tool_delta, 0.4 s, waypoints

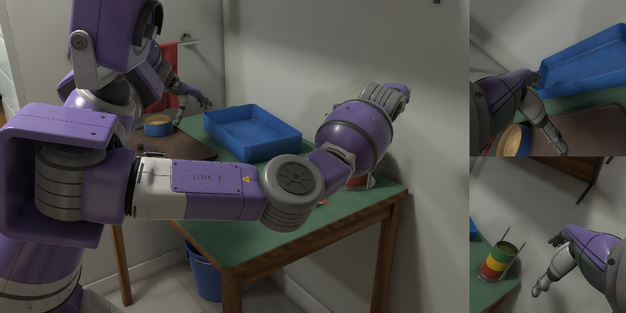R 341 396 1013, 27 82 50, 39 -57 72, 96, tips 15 -12 123, 21 106 124, 4 106 125, -13 107 122. L -156 568 1528, 8 99 8, -63 11 -76, 96, tips 17 31 114, 24 -130 110, 4 -120 123, -13 -118 117. Base. Camera 1461, -1 43 90, 100 2 0

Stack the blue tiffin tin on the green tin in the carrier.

R500500500t500500500r500500500 L336503518500498487500t501500500i500500501m500500500r499500500 B500500500
